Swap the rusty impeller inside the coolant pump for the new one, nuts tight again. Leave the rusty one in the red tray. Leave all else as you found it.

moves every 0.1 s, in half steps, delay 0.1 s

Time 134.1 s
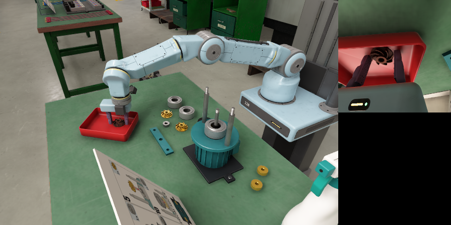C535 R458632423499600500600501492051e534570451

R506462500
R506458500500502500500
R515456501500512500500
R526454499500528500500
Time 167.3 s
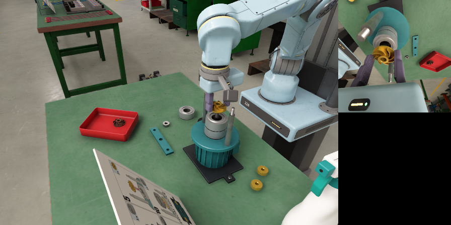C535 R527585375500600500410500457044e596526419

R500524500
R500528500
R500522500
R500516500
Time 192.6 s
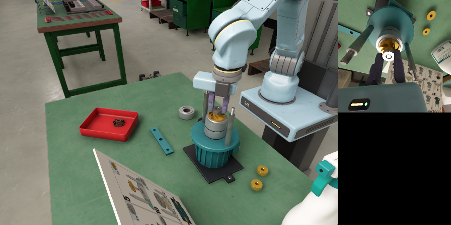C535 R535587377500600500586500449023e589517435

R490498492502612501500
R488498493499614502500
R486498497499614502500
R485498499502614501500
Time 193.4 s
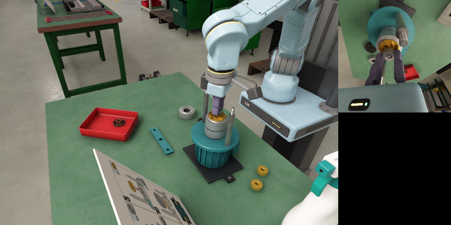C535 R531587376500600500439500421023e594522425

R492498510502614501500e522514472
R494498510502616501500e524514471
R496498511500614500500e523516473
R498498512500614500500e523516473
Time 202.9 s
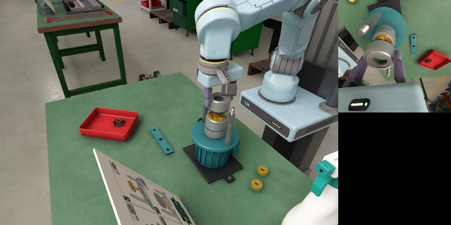C535 R526581375500600500410500457057e592525422

R502536501
R502528501
R499520502
hold
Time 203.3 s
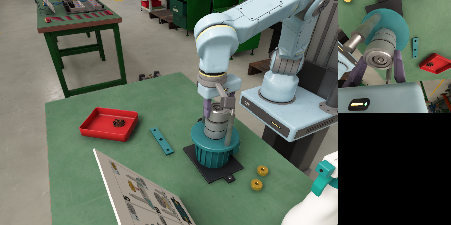C535 R526589375500600500410500457057e592526421

R500502500
hold
hold
R500504500500500500510
R500504500500500500509
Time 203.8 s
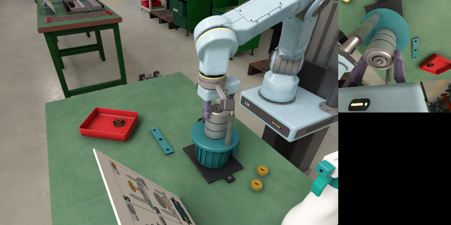C535 R526590375500600500410500457057e592526421

hold
hold
hold
hold
R496486499
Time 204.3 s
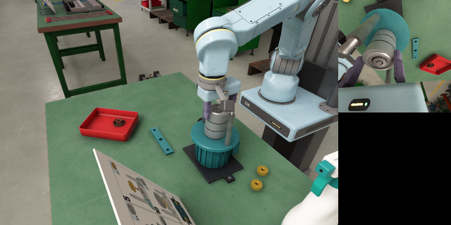C535 R526590375500600500410500457067e592526421

R494470498
R493462506500502500500
R491462518500506500500
R479470543500516500500
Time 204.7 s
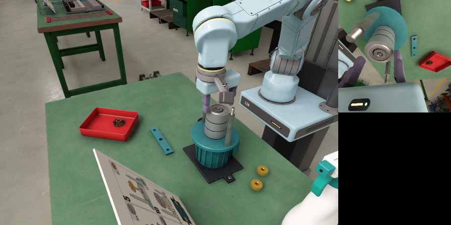C535 R525584376500600500409500458067e592526422

R468488567500526500500
R469512585500536500500
R479532588500540500500
R490548586500540500500
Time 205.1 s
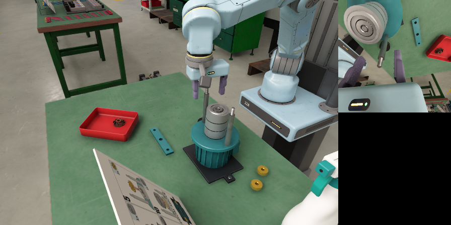C535 R519584391500600500402500478067e591522427

R501558580502538501500e515490506
R512568573502538501500
R517572567500536500500
R519576563500536500500
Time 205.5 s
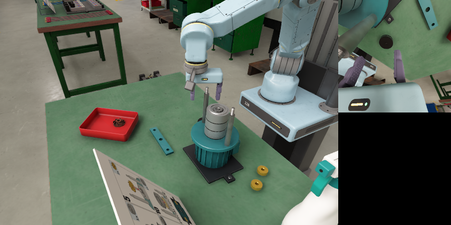C535 R520597408500600500400500507067e594519429

R521578555500532500500
R519584546500526500500
R513584539500522500500
R508570523502514501500
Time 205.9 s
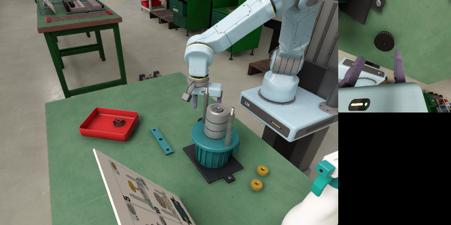C535 R524615419500600499404500529067e593521428

R506550511
R503526503500502500500
hold
hold
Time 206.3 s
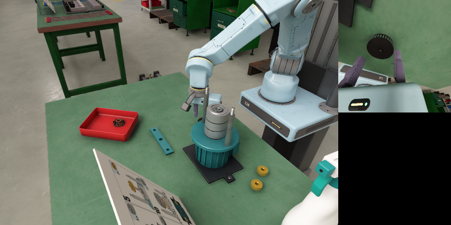C535 R525624421500600500406500534067e590524424

hold
hold
R500518500
R500538500
R503540499
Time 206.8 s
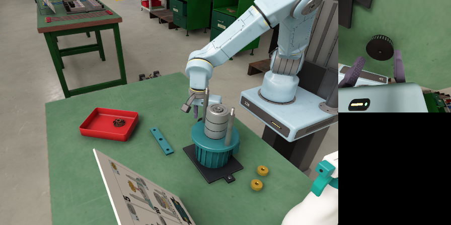C535 R525627421500600500406500534067e590525424

R505530498
R504514500
hold
R500500500
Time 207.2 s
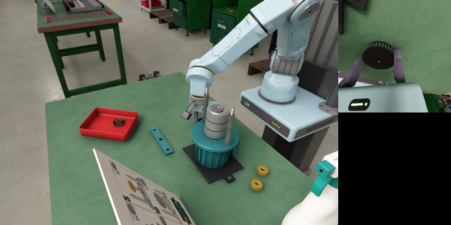C535 R526632421500600500406500534067e588528422

R500500500501500498460
R500500500501500498460
R500500500500500500460
R500500500500500500460
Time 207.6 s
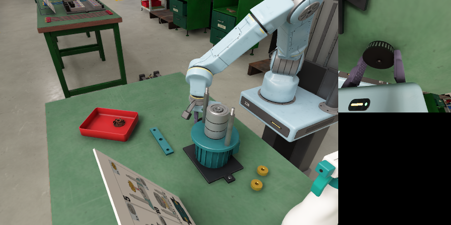C535 R526632421500600500406500534059e587528422

R500500500500500500490
R500500500500500500490
R500500500500500500490
hold
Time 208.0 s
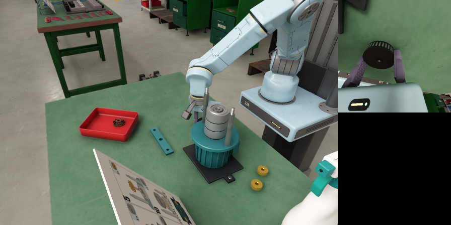C535 R526632421500600500406500534058e587528422

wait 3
R500480500500498500500
R500454500
R500422500500494500500
R499400497500488500500
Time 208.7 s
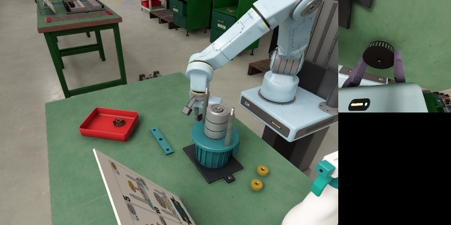C535 R526626421500600500405500532058e589526423

R498390499500484500500
R500392500500480500500
R499394497500476500500
R500392494500474500500
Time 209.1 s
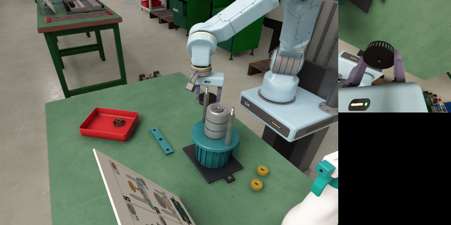C535 R526602421500600500402500519058e597516433

R499396480500472500500
R498400465500468500500
R500412444500466500500
R500428427500466500500
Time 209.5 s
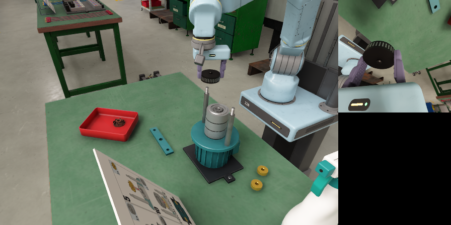C535 R526579416500600500400500497058e601510441

R499448408500466500500
R499468397498468499500
R501490393498470499500
R502506396500474500500
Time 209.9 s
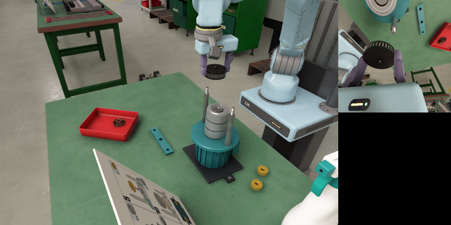C535 R526569395500600500404500472058e598514436

R500528406500478500500
R500546423500482500500
R501552453498488499500
R502550479
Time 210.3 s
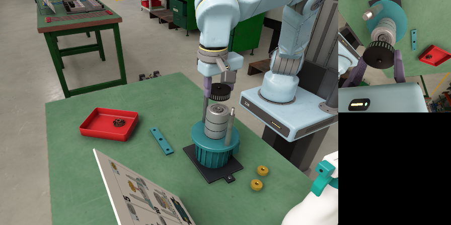C535 R526577377500600501409500458058e593523425

R500528496
R501510498500500500500
hold
hold
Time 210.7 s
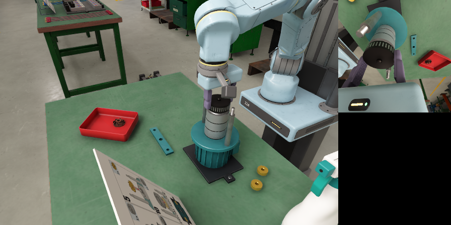C535 R526582375500600500410500456058e592525422

R499504502
R499512502
R499514502
R500512500
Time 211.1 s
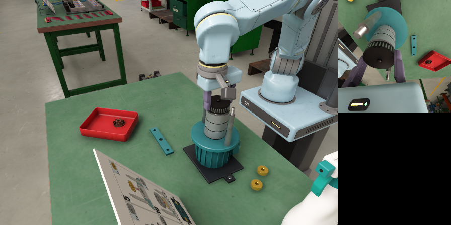C535 R526584375500600500410500457058e592525422

hold
hold
R500502500500500500510
R500502500500500500508
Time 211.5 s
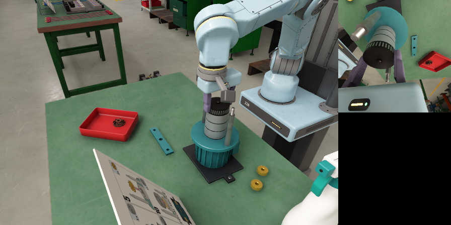C535 R526585375500600500410500457058e592526422

hold
hold
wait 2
R496486499
R494470498
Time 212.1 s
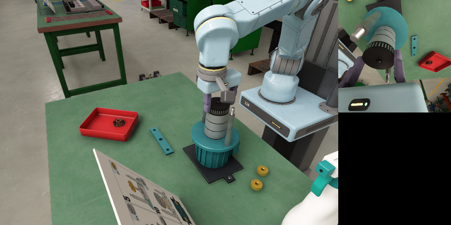C535 R526585375500600500410500457066e592526422

R492454503
R486444514500500500467
R467450535
R449468553
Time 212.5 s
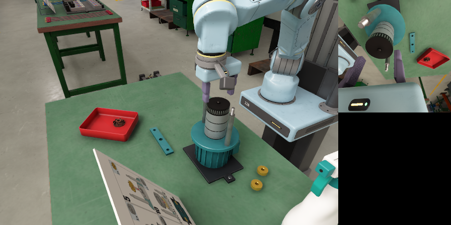C535 R524576376500600500410500457066e590525424

R435490567
R432508570
R431528563
R432548555e457522505
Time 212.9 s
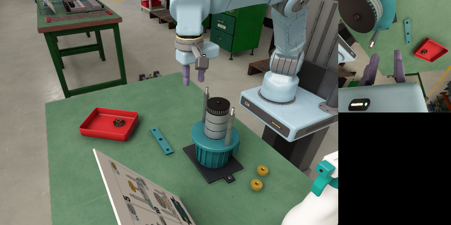C535 R511572390500600500410500457033e583525429

R437566540
R447580527
R456590513
R462594505
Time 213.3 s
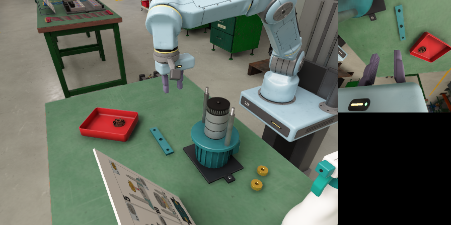C535 R498586399500600500410500456033e573531429

R470596495
R474598494
R479598494
R482592495
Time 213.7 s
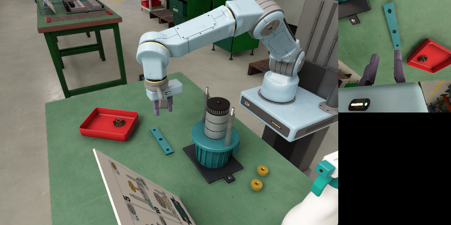C535 R491607399500600500410500456033e566541426

R491574496
R496552499
R500526500
hold
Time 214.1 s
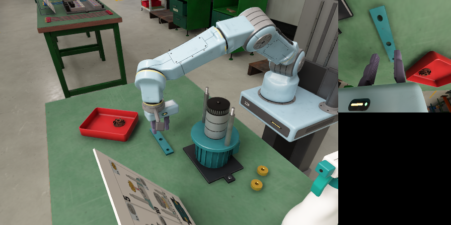C535 R488623398500600500410500456033e562548423

hold
hold
R498520499
R500540500
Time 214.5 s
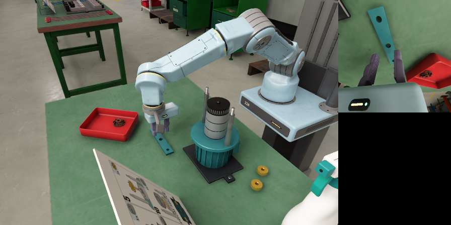C535 R488624398500600500410500456033e562549423

R502546501
R504532500
R504518500
hold
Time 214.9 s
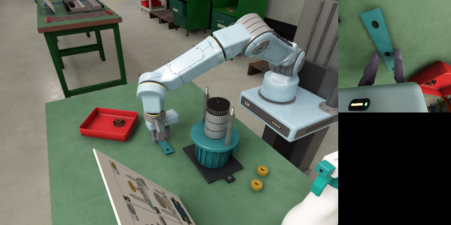C535 R489632398500600500410500456033e561552422

hold
R500500500500500500467
hold
hold
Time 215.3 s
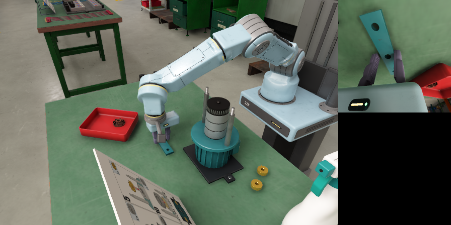C535 R489633398500600500410500456033e561552421

hold
hold
hold
hold
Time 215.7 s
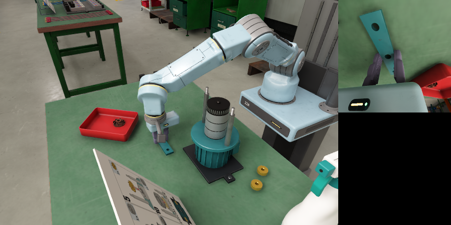C535 R489633398500600500410500456027e561552421

hold
R500478500
R501454498
R505424493
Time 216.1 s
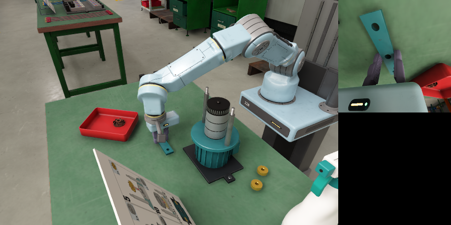C535 R489632398500600500410500456026e561551422

R512408485
R519400477
R525402475
R526404471
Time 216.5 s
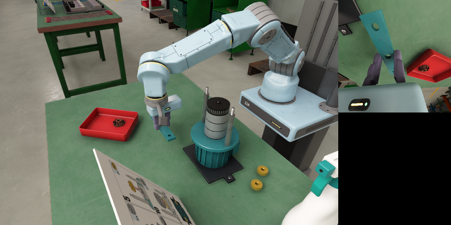C535 R491613395500600500410500456026e565544423

R531402469
R534406466
R536408467
R543410467
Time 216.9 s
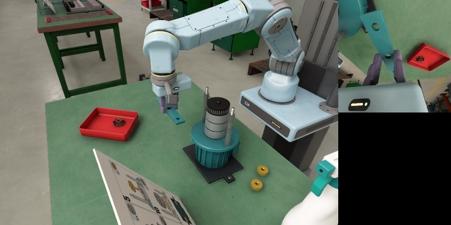C535 R498592388500600500410500457026e571537424

R553416467
R566428468
R578442470
R589466474
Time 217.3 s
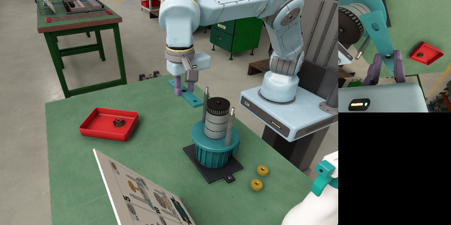C535 R510575381500600500410500457026e579531424

R591490481e580458499
R570510486
R542520492
R518516498
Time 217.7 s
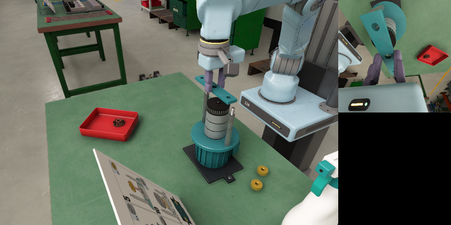C535 R528571377500600500410500456026e594523424

hold
hold
hold
R500508500
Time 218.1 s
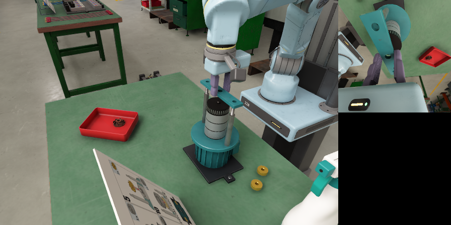C535 R530573377500600500410500457026e596522424

R500514500
R498516499
R499514502
R499518502
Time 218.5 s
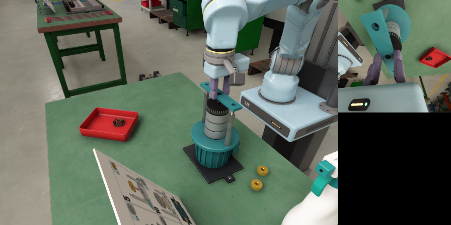C535 R530576377500600500410500457026e596522424

R500520500
R500518500
R500514500
hold
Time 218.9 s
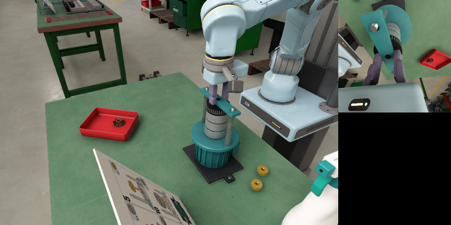C535 R530580377500600500410500457026e596523423

R500502500
hold
hold
R500504500500500500510
R500504500500500500506
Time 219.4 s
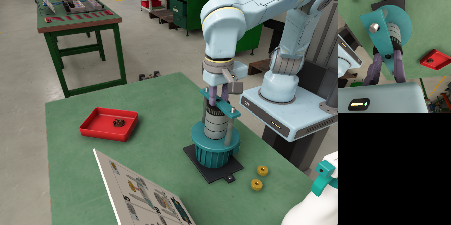C535 R530581377500600500410500457027e596523423

hold
hold
hold
hold
R498484499
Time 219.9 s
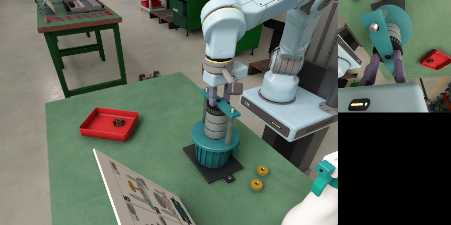C535 R529581377500600500410500457033e596523423

R499466497500500500503
R512454502500494500500
R528454506500486500500
R553476508500474500500
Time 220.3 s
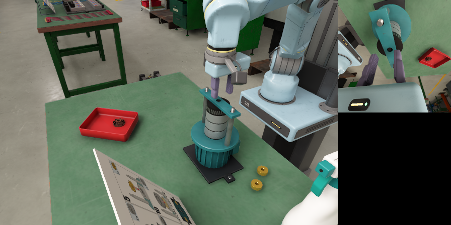C535 R531574377500600500411500454036e596522424

R569506503500464500500
R576538491500454500500
R571562478500450500500
R560576467501450498500
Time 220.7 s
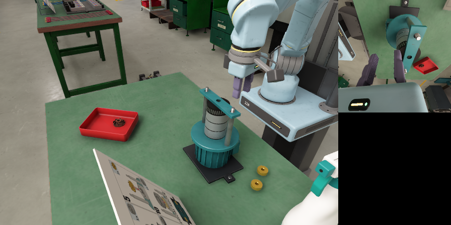C535 R545577376500600500429500430036e605515430

R553582463501450498500
R547584460500454500500
R546584460500454500500
R544586459500456500500
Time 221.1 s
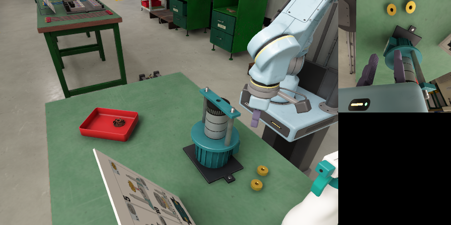C535 R557595368500600500458500409036e608517426

R539586461500458500500
R534590466500464500500
R527590474500472500500
R516574487500484500500
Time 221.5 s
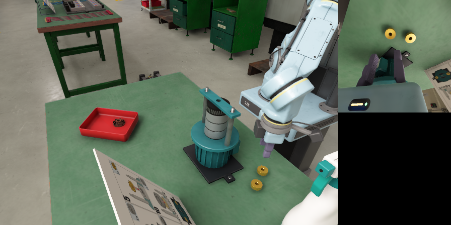C535 R565615360500600501487501401036e608523418

R507552494498492499500
R501526498
hold
hold
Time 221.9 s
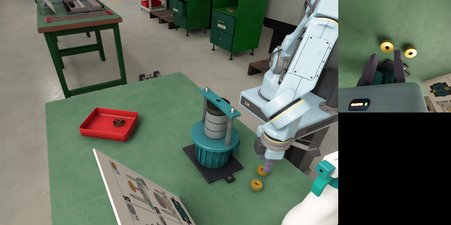C535 R566624359500600500493500400036e606528414

R500498500
R500502500
R500520500
R502538501
R501538503
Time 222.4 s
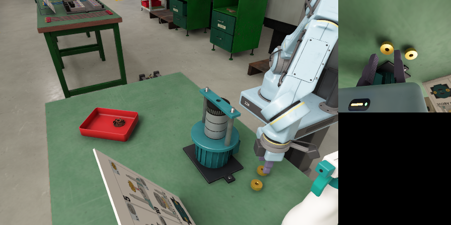C535 R567627359500600500493500400036e606529413

R500528504
R500516504
hold
hold
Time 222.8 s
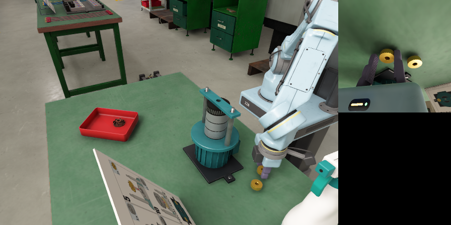C535 R567633359500600500492500400036e605531411

R500500500500500500464
hold
hold
hold
